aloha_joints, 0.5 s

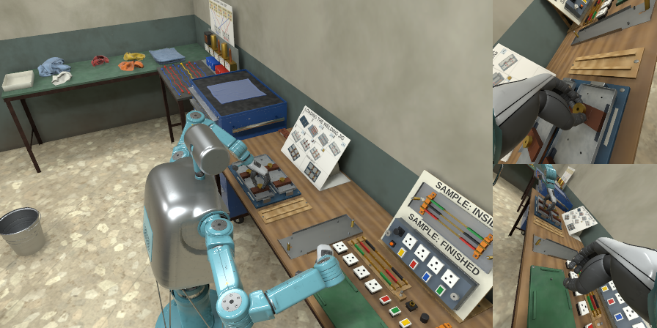R joints 99 106 -73 105 138 -72 -58, 392 -437 192, 15 21 -97, 55 79 26, 22, tips 15 29 124, 22 65 125, 4 65 125. L joints 125 67 -119 136 63 -50 47, 451 202 65, -1 1 -100, -85 53 1, 18, tips 15 -30 124, 24 -63 126, 7 -64 125. Torso joints 202. Base. Camera -128 -1109 1198, 30 76 -57, 92 -39 -4
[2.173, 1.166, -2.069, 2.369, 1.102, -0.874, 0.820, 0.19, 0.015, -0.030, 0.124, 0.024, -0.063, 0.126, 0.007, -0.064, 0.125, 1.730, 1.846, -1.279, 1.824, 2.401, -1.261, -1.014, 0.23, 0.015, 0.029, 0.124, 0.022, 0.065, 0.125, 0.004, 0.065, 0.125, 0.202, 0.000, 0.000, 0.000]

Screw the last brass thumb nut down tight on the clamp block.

[1.999, 1.146, -1.884, 2.054, 1.942, -0.856, -0.610, 0.03, 0.018, -0.062, 0.110, 0.021, -0.044, 0.119, 0.006, -0.049, 0.119, 1.729, 1.846, -1.281, 1.826, 2.400, -1.259, -1.014, 0.23, 0.015, 0.029, 0.124, 0.022, 0.066, 0.125, 0.004, 0.065, 0.125, 0.203, 0.000, 0.000, 0.000]
